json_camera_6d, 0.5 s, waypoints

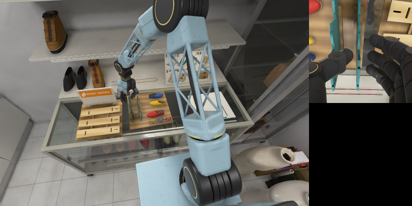R -184 -44 1004, -6 60 80, -98 11 -16, 24, tips 0 -25 176, 30 22 178, 0 22 178, -30 22 178. Base. Head -12 53. Camera 1870, 0 -60 -80
{"arm": {"position": [-0.184, -0.044, 1.004], "rotation": [0.188, 0.793, -0.580, -0.980, 0.114, -0.162], "gripper": 0.024, "thumb": [0.000, -0.025, 0.176], "index": [0.030, 0.022, 0.178], "middle": [0.000, 0.022, 0.178], "ring": [-0.030, 0.022, 0.178]}, "base": [0.000, 0.000, 0.000], "head": [-0.205, 0.930]}

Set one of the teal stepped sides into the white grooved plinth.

{"arm": {"position": [-0.184, 0.012, 1.078], "rotation": [0.196, 0.782, -0.592, -0.978, 0.113, -0.175], "gripper": 0.024, "thumb": [0.000, -0.026, 0.176], "index": [0.030, 0.023, 0.178], "middle": [0.000, 0.023, 0.178], "ring": [-0.030, 0.023, 0.178]}, "base": [0.000, 0.000, 0.000], "head": [-0.205, 0.930]}
